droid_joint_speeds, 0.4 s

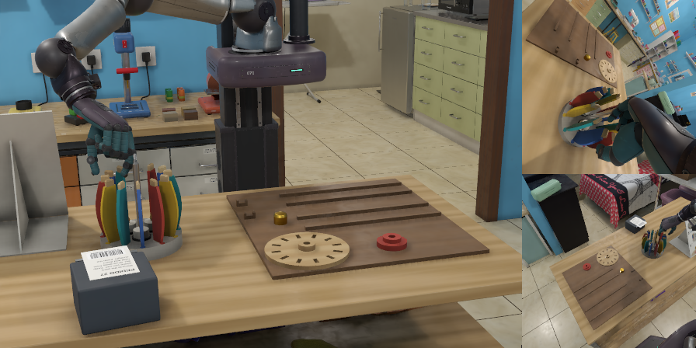R joints 65 80 54 44 -14 67 -110, 588 -398 150, 22 -12 -97, 48 88 0, 29, tips 15 16 124, 15 77 125, 6 44 74, -10 40 66, -22 40 59. Torso joints 830. Base. Camera 1966 -395 561, -93 20 -30, 21 98 -3

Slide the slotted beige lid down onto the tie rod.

[0.01, -0.04, 0.01, 0.01, 0.01, 0.02, 0.02, 0.70, 0.000, 0.000, 0.000, 0.000, 0.000, 0.000, 0.000, 0.000, 0.000, 0.000, 0.000, 0.000, 0.002, -0.002, 0.002, 0.000, 0.000, 0.000, 0.000]
